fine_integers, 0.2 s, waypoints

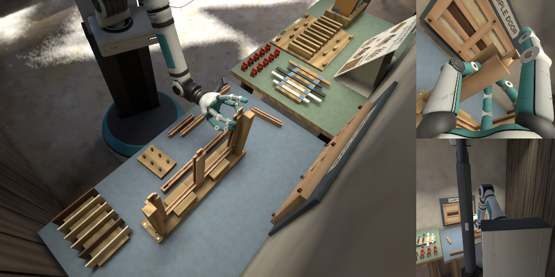R 743 227 250, 92 39 0, 39 -92 -3, 35, tips 0 -28 147, 90 -29 145, 16 20 146, -9 21 145, -98 -32 142. Base. Camera 1134 -108 934, -46 27 -85, 44 90 5
74280,22748,25001,-19978,-3769,-19881,3520,0,-2794,14660,8954,-2937,14521,1640,1981,14609,-924,2123,14544,-9750,-3165,14166,0,0,0

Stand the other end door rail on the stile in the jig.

74243,22743,24523,-19982,-3748,-19858,2021,-50,91,13003,8948,-2946,14524,2159,-259,13772,-1689,-221,13667,-9951,-3220,14024,-10,8,1
